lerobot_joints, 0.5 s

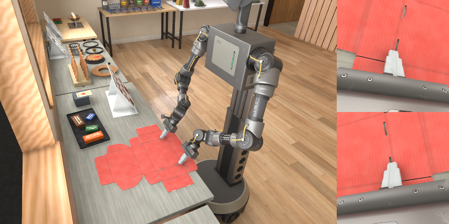R joints 16 20 -73 88 28 -62 50, 455 -117 18, 58 -2 -82, -3 -100 0, 0. L joints 28 27 -89 91 15 -62 75, 453 142 18, 58 -2 -81, -2 -100 0, 0. Torso joints 924. Base. Camera 1019 1047 1125, -38 -73 -57, -90 45 3
{"right_j1.pos": 16.4, "right_j2.pos": 19.6, "right_j3.pos": -73.2, "right_j4.pos": 88.0, "right_j5.pos": 28.3, "right_j6.pos": -61.9, "right_j7.pos": 50.2, "right_grip.pos": 0, "left_j1.pos": 28.1, "left_j2.pos": 27.5, "left_j3.pos": -89.4, "left_j4.pos": 91.2, "left_j5.pos": 15.1, "left_j6.pos": -61.9, "left_j7.pos": 75.0, "left_grip.pos": 0, "t1.pos": 924.1, "forward.pos": 0.0, "left.pos": 0.0, "turn_left.pos": 0.0}

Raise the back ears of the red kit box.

{"right_j1.pos": 16.1, "right_j2.pos": 11.4, "right_j3.pos": -41.0, "right_j4.pos": 80.7, "right_j5.pos": -5.7, "right_j6.pos": -66.7, "right_j7.pos": 50.2, "right_grip.pos": 49, "left_j1.pos": 28.0, "left_j2.pos": 20.9, "left_j3.pos": -57.1, "left_j4.pos": 79.2, "left_j5.pos": -28.4, "left_j6.pos": -58.3, "left_j7.pos": 81.7, "left_grip.pos": 65, "t1.pos": 924.2, "forward.pos": 0.0, "left.pos": 0.0, "turn_left.pos": 0.0}
